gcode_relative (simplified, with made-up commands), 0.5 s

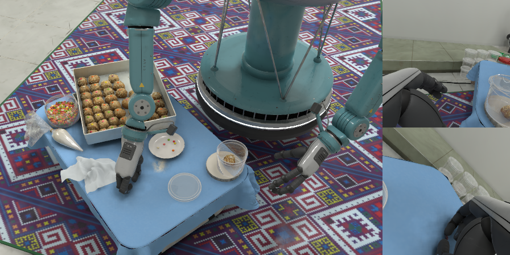R 553 -271 -4, 2 -3 -100, 99 -12 2, 2, tips 18 35 106, 18 60 107, 6 43 74. L 428 92 38, 3 -75 -66, -100 -4 0, 95, tips 15 8 124, 21 -102 125, 4 -102 126. Camera 1102 39 851, -67 -18 -72, -28 96 2

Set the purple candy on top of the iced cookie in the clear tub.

T1 G91 G1 X-3.9 Y0.6 Z0.0 A0.0 B0.0 C0.0 S2.1
T2 G91 G1 X0.0 Y0.0 Z0.0 A0.0 B0.0 C0.0 S95.2
